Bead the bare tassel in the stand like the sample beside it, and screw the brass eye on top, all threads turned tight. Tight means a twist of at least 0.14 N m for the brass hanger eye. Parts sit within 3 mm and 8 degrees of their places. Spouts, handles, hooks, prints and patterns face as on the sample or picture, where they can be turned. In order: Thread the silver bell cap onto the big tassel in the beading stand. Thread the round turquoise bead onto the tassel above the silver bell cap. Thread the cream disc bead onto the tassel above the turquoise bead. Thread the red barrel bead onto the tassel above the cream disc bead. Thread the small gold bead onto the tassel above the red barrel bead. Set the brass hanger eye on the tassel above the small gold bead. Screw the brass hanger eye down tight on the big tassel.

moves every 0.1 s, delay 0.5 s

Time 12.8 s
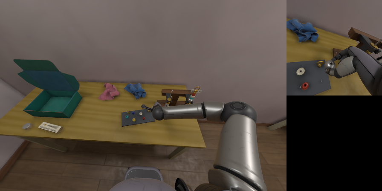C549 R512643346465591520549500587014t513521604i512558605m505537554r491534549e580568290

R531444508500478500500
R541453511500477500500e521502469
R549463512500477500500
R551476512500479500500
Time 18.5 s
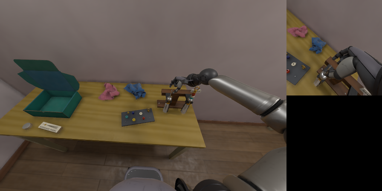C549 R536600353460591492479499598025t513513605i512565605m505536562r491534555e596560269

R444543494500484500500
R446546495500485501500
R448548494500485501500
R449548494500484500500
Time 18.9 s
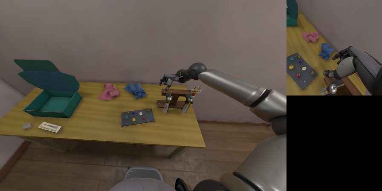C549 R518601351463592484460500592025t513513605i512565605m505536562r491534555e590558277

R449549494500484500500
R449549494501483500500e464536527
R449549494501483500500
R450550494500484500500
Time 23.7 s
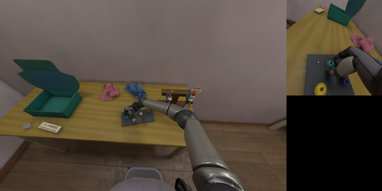C549 R464668340480592465413500549009t513523604i513554605m505536560r491534553e545600300

R524446503499512500500
R536446504500514500500
R543448505500515500500m500501499r500501498e546459487
R548451505500515500500
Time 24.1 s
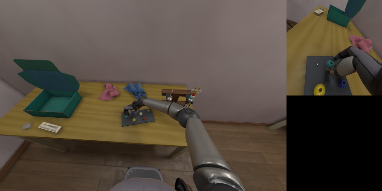C549 R464662340480592465413500550009t513524604i513554605m505537556r491534551e548594302

R549453506500515500500
R549454506500515500500
R549454506500516500500m500500499r500501499
R549454506500516500500
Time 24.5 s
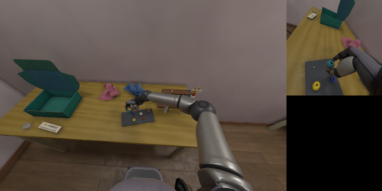C549 R471647342476591467419500559009t513524604i513554605m506537554r492534550e557583302

R550454506500516500500e532478469
R550455506500515500500e530484468
R551456506499514500500e527489469
R552458507499514500500
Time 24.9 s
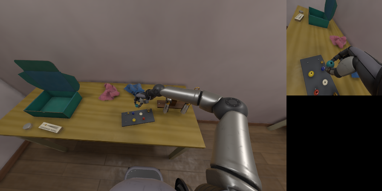C549 R487632344471592472431500573010t513524604i513554605m506537553r491535548e572571295

R554462507500515499500
R557467508500516499500
R559473508500516499500
R557481508500516500500
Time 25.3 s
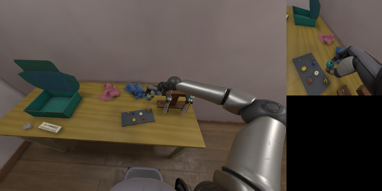C549 R506614347465591479448499585010t513524604i513554605m506537552r491536547e586561282

R552488507500515500500
R540494505500512500500e510507485
R528497504500508499500
R515500502
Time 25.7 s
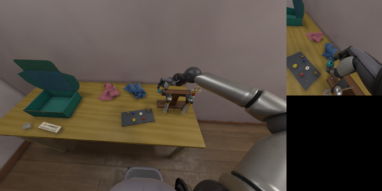C549 R525601351462591486464500593010t513524604i513554605m506537552r491536547e593558272

R506500501500502499500
hold
R499499499
hold
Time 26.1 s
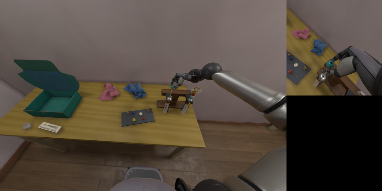C549 R542597353460591492480500598010t513524604i513554605m506537552r491536547e597560266

hold
hold
hold
R498499500
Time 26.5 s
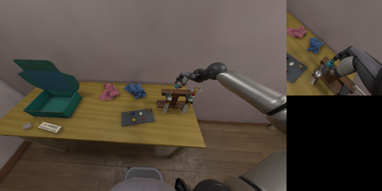C549 R545598354460592493482500598010t513524604i513554605m506537552r491536547e597560266

hold
hold
R498500499
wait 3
R493501499
R488504498
R485508498
R487511498
R492511498
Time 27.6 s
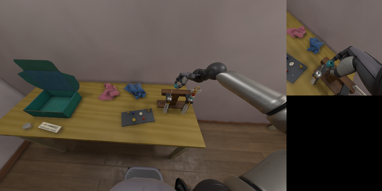C549 R544598354460592493482500598010t513524604i513554605m506537552r491536547e597560266

R496511499
R498511499
R499513500
R499517500
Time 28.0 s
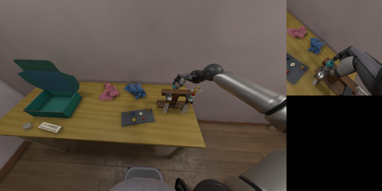C549 R541600353461592493482500598010t513524604i513554605m506537552r491536547e597560267

R499522499
R499526499
R499528499
R499527500
